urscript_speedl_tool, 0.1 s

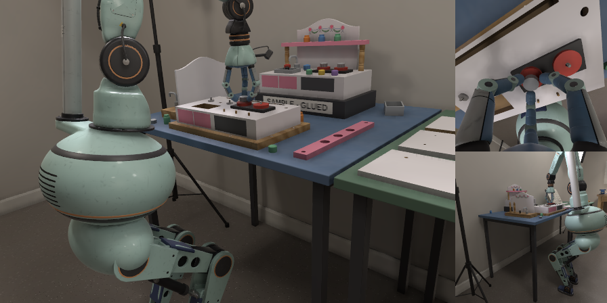R 34 189 1055, 1 100 2, -22 2 -97, 30, tips 0 -22 146, 21 12 146, -20 11 146. Base. Camera 1060, -2 32 95, 100 7 0

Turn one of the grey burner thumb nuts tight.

speedl(in_tool([0.007, 0.002, 0.000, 0.01, -0.05, -2.23]), a=5)
rq_move(202)
set_thumb([0.000, 0.000, 0.000])
set_index([0.000, 0.000, 0.000])
set_middle([0.000, 0.000, 0.000])
set_base([0.000, 0.000, 0.00])
